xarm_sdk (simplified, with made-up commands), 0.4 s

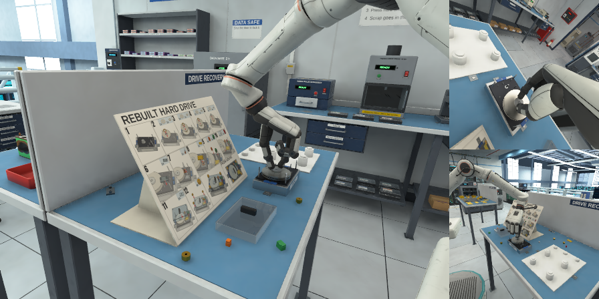R 614 -262 70, -2 -2 -100, -67 -75 3, 1, tips 21 48 177, 31 80 177, 9 62 105, -14 57 94, -30 56 84. Base. Camera 182 433 369, 66 -69 -31, -71 -70 4
arm.set_servo_cartesian([613.8, -261.5, 69.5, 178.4, -0.2, -41.7])
arm.set_gripper_position(9)
arm.move_thumb(21.1, 48.3, 176.5)
arm.move_index(30.6, 80.1, 177.5)
arm.move_middle(9.1, 61.9, 105.4)
arm.move_ring(-14.2, 57.1, 93.9)
arm.move_little(-30.0, 55.6, 84.2)
base.move(0.0, 0.0, 0.0)

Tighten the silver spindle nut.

arm.set_servo_cartesian([612.4, -262.7, 71.5, 178.3, -0.7, 3.5])
arm.set_gripper_position(7)
arm.move_thumb(21.4, 48.6, 176.5)
arm.move_index(31.1, 80.7, 177.5)
arm.move_middle(9.1, 62.0, 104.9)
arm.move_ring(-14.2, 57.2, 93.9)
arm.move_little(-30.5, 55.7, 83.9)
